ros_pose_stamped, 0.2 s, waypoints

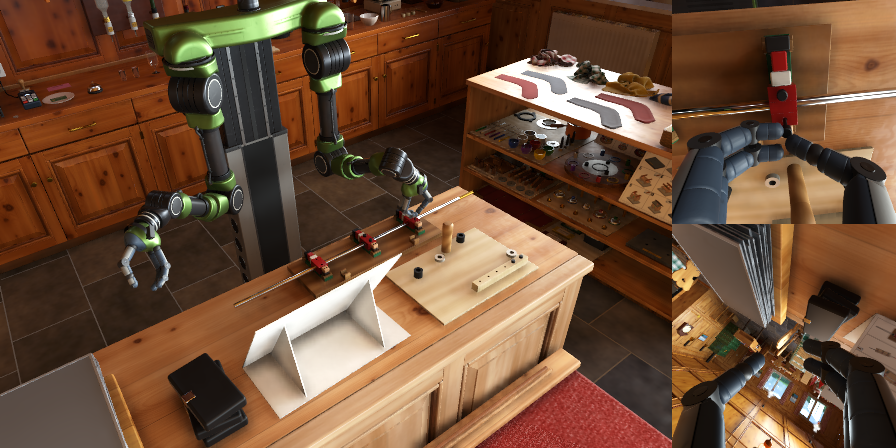R 434 -556 1146, 77 -32 -55, -9 80 -60, 41, tips 0 -30 145, 12 29 147, -12 29 147. L 416 325 955, 5 5 -100, 17 98 6, 1, tips 0 10 129, 12 -9 131, -12 -7 130. Base. Camera 1503 -664 1967, -69 43 -58, 56 83 -6
right_pose: {position: {x: 0.4341, y: -0.5559, z: 1.1461}, orientation: {x: -0.174, y: 0.863, z: -0.267, w: 0.393}}
right_gripper: {position: 0.0414}
right_thumb: {thumb_x: 0.0000, thumb_y: -0.0298, thumb_z: 0.1454}
right_index: {index_x: 0.0115, index_y: 0.0287, index_z: 0.1465}
right_middle: {middle_x: -0.0115, middle_y: 0.0286, middle_z: 0.1466}
left_pose: {position: {x: 0.4157, y: 0.3249, z: 0.9550}, orientation: {x: 0.086, y: 0.996, z: 0.029, w: 0.023}}
left_gripper: {position: 0.0011}
left_thumb: {thumb_x: 0.0000, thumb_y: 0.0100, thumb_z: 0.1294}
left_index: {index_x: 0.0115, index_y: -0.0093, index_z: 0.1311}
left_middle: {middle_x: -0.0115, middle_y: -0.0070, middle_z: 0.1299}
base: {forward: 0.0000, left: 0.0000, turn_left: 0.000}

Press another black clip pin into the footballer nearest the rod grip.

right_pose: {position: {x: 0.4341, y: -0.5560, z: 1.1461}, orientation: {x: -0.174, y: 0.863, z: -0.267, w: 0.393}}
right_thumb: {thumb_x: 0.0000, thumb_y: -0.0302, thumb_z: 0.1459}
right_index: {index_x: 0.0115, index_y: 0.0285, index_z: 0.1470}
right_middle: {middle_x: -0.0115, middle_y: 0.0284, middle_z: 0.1471}
left_pose: {position: {x: 0.4155, y: 0.3243, z: 0.9533}, orientation: {x: 0.086, y: 0.996, z: 0.029, w: 0.023}}
left_gripper: {position: 0.0000}
left_thumb: {thumb_x: 0.0000, thumb_y: 0.0083, thumb_z: 0.1280}
left_index: {index_x: 0.0115, index_y: -0.0071, index_z: 0.1300}
left_middle: {middle_x: -0.0115, middle_y: -0.0071, middle_z: 0.1299}
base: {forward: 0.0000, left: -0.0002, turn_left: 0.000}
